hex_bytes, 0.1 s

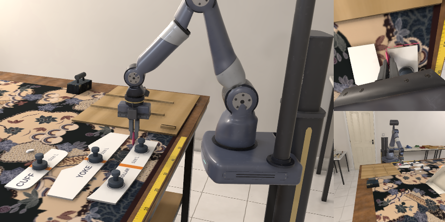R -94 579 1311, 0 100 0, 99 0 -11, 6. Base. Camera 614, 1 35 94, 100 -4 0

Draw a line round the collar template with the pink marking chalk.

7D98028017FD7FE80DF39800800800
